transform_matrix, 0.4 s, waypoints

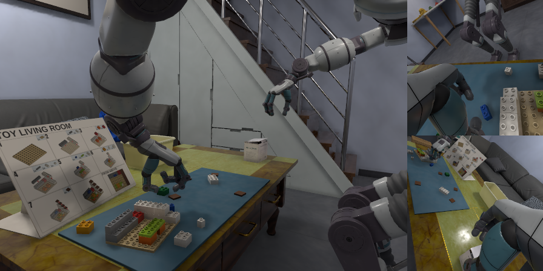R 543 -458 276, 0 0 -100, 70 71 0, 50, tips 22 23 153, 30 93 155, 6 93 154. L 629 290 68, 0 0 -100, 66 75 0, 24, tips 24 -27 133, 25 -89 136, 9 -54 93. Camera 105 865 369, 55 -82 -16, -83 -56 1
right matrix: -0.711 0.703 0.003 0.543 0.703 0.711 0.002 -0.458 -0.001 0.003 -1.000 0.276; gripper: 0.050; thumb: 0.022 0.023 0.153; index: 0.030 0.093 0.155; middle: 0.006 0.093 0.154
left matrix: -0.747 0.665 0.004 0.629 0.665 0.747 0.000 0.290 -0.002 0.003 -1.000 0.068; gripper: 0.024; thumb: 0.024 -0.027 0.133; index: 0.025 -0.089 0.136; middle: 0.009 -0.054 0.093

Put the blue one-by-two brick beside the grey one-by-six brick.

right matrix: -0.711 0.703 0.004 0.543 0.703 0.711 0.001 -0.458 -0.001 0.003 -1.000 0.276
left matrix: -0.747 0.665 0.003 0.617 0.665 0.747 0.000 0.289 -0.002 0.002 -1.000 0.025; thumb: 0.024 -0.028 0.133; index: 0.025 -0.088 0.135
